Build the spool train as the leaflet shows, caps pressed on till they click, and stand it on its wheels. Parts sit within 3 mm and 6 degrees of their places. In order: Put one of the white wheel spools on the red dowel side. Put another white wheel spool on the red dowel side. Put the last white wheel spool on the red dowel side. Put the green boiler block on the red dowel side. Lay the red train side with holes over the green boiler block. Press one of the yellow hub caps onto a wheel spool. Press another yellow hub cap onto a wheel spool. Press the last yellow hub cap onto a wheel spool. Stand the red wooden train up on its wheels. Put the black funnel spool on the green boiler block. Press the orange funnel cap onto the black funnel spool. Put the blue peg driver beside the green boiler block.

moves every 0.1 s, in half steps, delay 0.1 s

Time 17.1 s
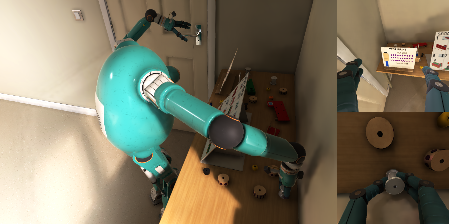C538 R593716390509600503531494595016t500483645i512516647m488519647e528615374 L512633612587549493482517403126t500575645i512426647m488426647e405654620

R501450510497492496500t500513495
R502436538490482485500m500488496
R501434567482472474500i500491497
R503444589477464464500t500514495i500490497m500487496
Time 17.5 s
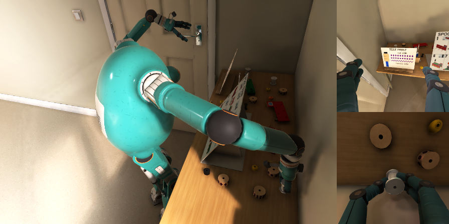C538 R593707393514599501524496597016t500483645i512515646m488518647e526609373 L512633612587549493482517403126t500575645i512426647m488426647e405654620

R504460596477460460500t500514494
R506470604481456464500i500490496m500487495
R508474608483454472500
R510480609485452485500t500515494i500489496m500486495
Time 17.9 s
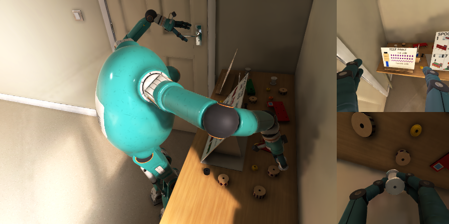C538 R594697413541591492496510599016t500484645i512515646m488518647e525605374 L512633612587549493482517403126t500575645i512426647m488426647e405654620

R511486607488450498500
R511488607492450509500e547544531
R512492605493452521500e556542543
R514494602495454534500
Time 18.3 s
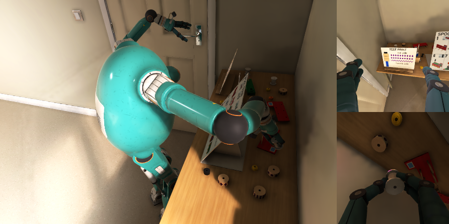C538 R597694437545589500462519590016t500484645i512515646m488518647e533615378 L512633612587549493482517403126t500575645i512426647m488426647e405653620

R513508599497456546500
R516504594500462546500
R512510589500466541500
R507516570500474528500
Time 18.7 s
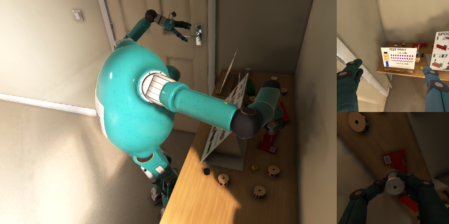C538 R599694459516598509432505573016t500484645i512515646m488518647e548625393 L512633612587549493482517403126t500575645i512426647m488426647e405653620

R503520548499482513500
R502516524500490504500
R503510506
R502504501500500500500
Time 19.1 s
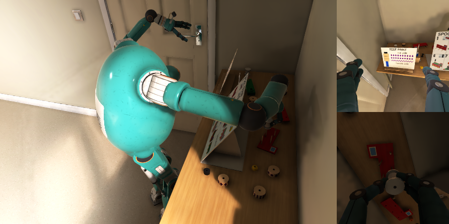C538 R599697470500600509422494562016t500484645i512515646m488518647e554631405 L512633612587549493482517403126t500575645i512426647m488426647e405653620

R500504500
hold
hold
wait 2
R499504497501500503500
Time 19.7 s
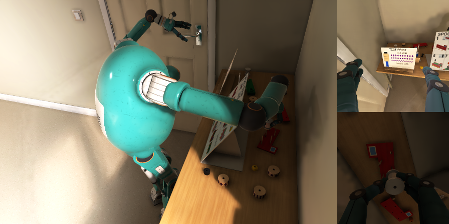C538 R600698470500600509422494562016t500484645i512515646m488518647e555632406 L512633612587549493482517403126t500575645i512426647m488426647e405653620

R499506497
R501506498501500503500
R501506498
R501508498
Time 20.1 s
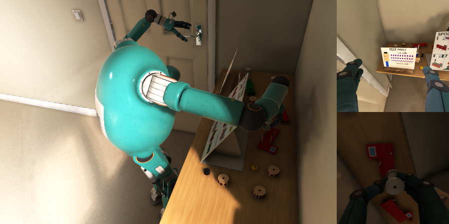C538 R600699470498599510422492562016t500484645i512515646m488518647e555632406 L512633612587549493482517403126t500575645i512426647m488426647e405653620

R500508500
R500508500
R498508499
R498508499
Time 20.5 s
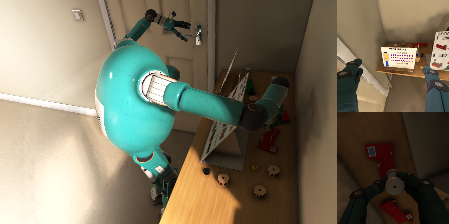C538 R600701470498599510422492562016t500484645i512515646m488518647e555633406 L512633612587549493482517403126t500575645i512426647m488426647e405653620

R500504500
hold
hold
R500518500
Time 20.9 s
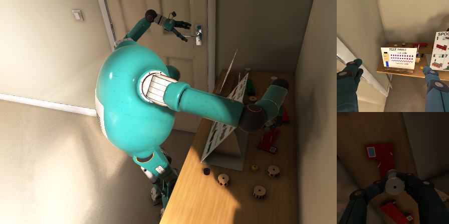C538 R600702470498599510422492562016t500484645i512515646m488518647e554633406 L512633612587549493482517403126t500575645i512426647m488426647e405653620

R500534500
R500542500
R500540500
R498542499
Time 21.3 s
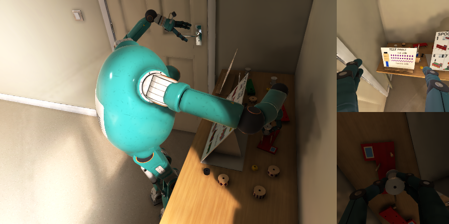C538 R600709470498599510422492562016t500484645i512515646m488518647e554636407 L512633612587549493482517403126t500575645i512426647m488426647e405653620

R500536500
R500522500
R500506500
hold
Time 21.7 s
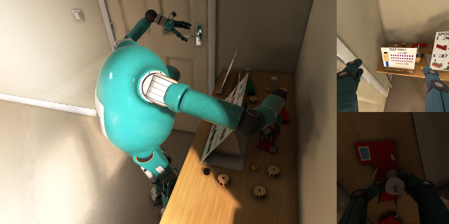C538 R600715470498599510422492562016t500484645i512515646m488518647e554640408 L512633612587549493482517403126t500575645i512426647m488426647e405653620

hold
Rt500512496i500491497m500489497
Rt500504499i500497499m500496499
Rt500499500i500501500m500501500
Rt500498500i500502500m500502500
Rt500497500i500503500m500503500
Rt500496500i500504500m500504500
Rt500488500i500512500m500511500
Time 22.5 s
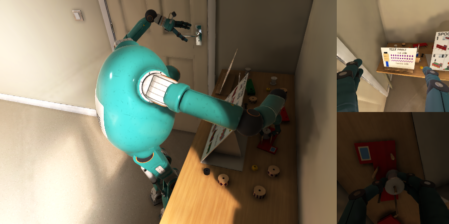C538 R600715470498599510422493562021t500481646i512518646m488521647e554640408 L512633612587549493482517403126t500575645i512426647m488426647e405653620

Rm500508500
hold
Ri500504500
hold
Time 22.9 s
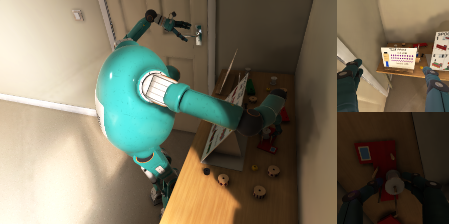C538 R600715470498599510422493562042t500470646i512528647m488529647e554640408 L512633612587549493482517403126t500575645i512426647m488426647e405653620

hold
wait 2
R500478500
R500452500
R502426501
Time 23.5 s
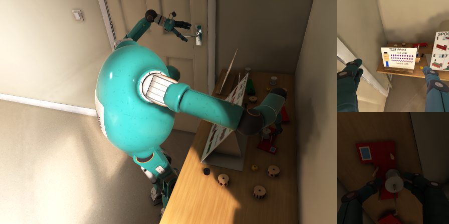C538 R600711470498599510422493562044t500469646i512530647m488530647e554639408 L512633612587549493482517403126t500575645i512426647m488426647e405653620

R500410500
R503400499
R502400501
R500402500
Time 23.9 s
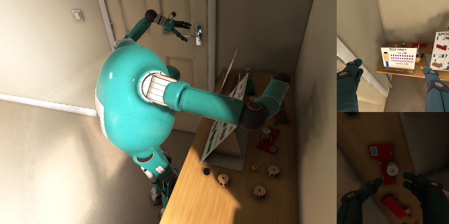C538 R600692470499599510422493562044t500469646i512530647m488530647e555630405 L512633612587549493482517403126t500575645i512426647m488426647e405653620

R501400498
R502400501
R501402503500500500500
R496402500500500488500
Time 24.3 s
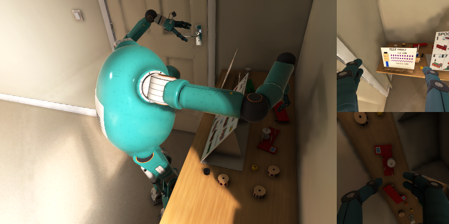C538 R600670470499599510422492562044t500469646i512530647m488530647e555621405 L512633612587549493482517403126t500575645i512426647m488426647e405653620

R489400499502502476500
R478404499502502464500
R468404500503502458500
R459410500503502465500
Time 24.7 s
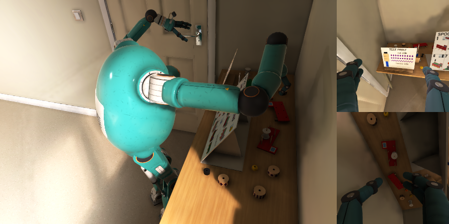C538 R596649470519598511422508562044t500469646i512530647m488530647e552612400 L512633612587549493482517403126t500575645i512426647m488426647e405653620

R454414500502500476500e476456477
R453424499501500482500e479460484
R455434498501500487500
R464450498501500489500
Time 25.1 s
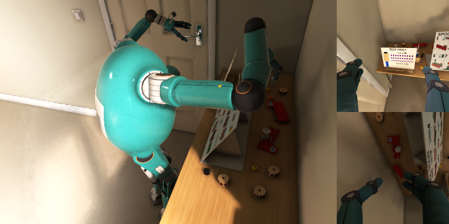C538 R587631469537592512426522563044t500469646i512530647m488530647e547602394 L512633612587549493482517403126t500575645i512426647m488426647e405653620

R470464500502500492500
R484482500
hold
hold
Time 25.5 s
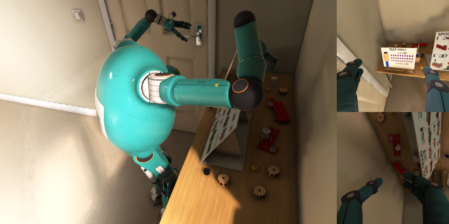C538 R582624469542590513427525563044t500469646i512530647m488530647e544599393 L512633612587549493482517403126t500575645i512426647m488426647e405653620

hold
hold
R500500500
L502500497
L508500491497502501500
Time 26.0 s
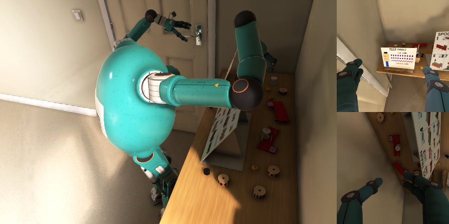C538 R582624469541590513427524563044t500469646i512530647m488530647e545599393 L512633612587549493482517403126t500575645i512426647m488426647e405653620

L513500485494502503500e518496508
L519502479493504505500e525494512
L524502474493504505500e529490514
L526500466492504507500e535484515
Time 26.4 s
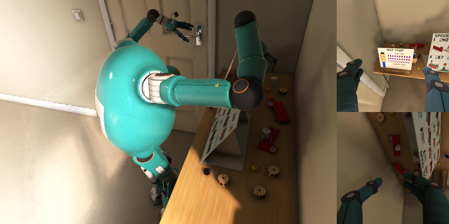C538 R582624469541590513427524563044t500469646i512530647m488530647e545599393 L515633608585551489480512403126t500575645i512426647m488426647e408652621

L527500460490504510500e541480516
L528502458489504512500e543476517
L531504458489504512500e546474516
L529502457489504515500e546468516
